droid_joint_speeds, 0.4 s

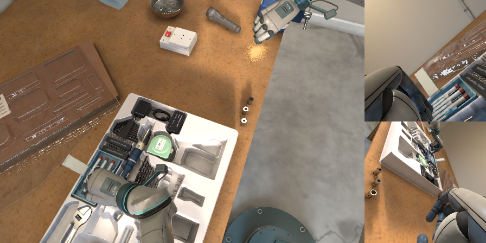R joints 119 83 62 80 -25 -81 -62, 539 -441 170, 28 -1 -96, 34 94 9, 8, tips 18 29 104, 18 67 105, 7 36 87, -8 31 78, -19 32 71. L joints 119 26 35 94 -133 -54 132, 704 165 98, 42 8 -90, -89 -15 -43, 0, tips 22 -45 80, 18 -48 119, 6 -36 87, -9 -31 78, -20 -32 71. Torso joints 765. Camera 440 162 738, 25 -36 -90, -84 -54 -2

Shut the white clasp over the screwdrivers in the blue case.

[0.00, 0.00, 0.00, 0.00, 0.00, 0.00, 0.00, 0.92, 0.000, 0.000, 0.000, 0.000, 0.000, 0.000, 0.000, 0.000, 0.000, 0.000, 0.000, 0.000, 0.000, 0.000, 0.000, -0.14, -0.06, 0.02, -0.06, -0.08, -0.05, 0.12, 1.00, 0.000, 0.000, 0.000, 0.000, -0.005, 0.002, 0.000, 0.000, 0.000, 0.000, 0.000, 0.000, 0.000, 0.000, 0.000, 0.000]
